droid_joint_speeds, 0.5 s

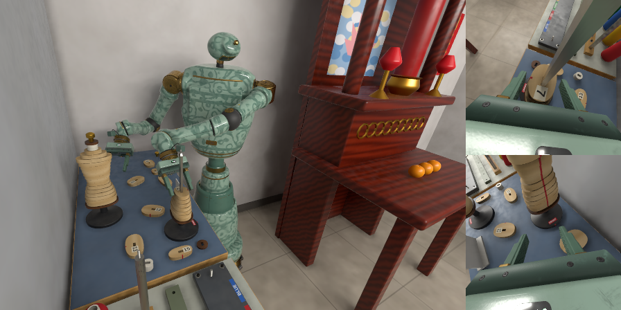R joints -8 29 13 118 62 -69 7, 452 -357 948, 74 20 -65, 26 -97 0, 62. L joints 78 -18 -98 42 77 -115 150, 582 -2 985, 48 53 -70, 73 -68 0, 67. Torso joints 406. Base. Camera 1288 274 1485, -90 -12 -42, -17 98 8

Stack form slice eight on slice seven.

[-0.08, 0.19, 0.06, -0.25, 0.39, 0.20, -0.45, 0.34, 0.07, 0.09, 0.09, 0.46, 0.17, -0.34, 0.23, 0.39, 0.000, 0.000, 0.000, 0.000]
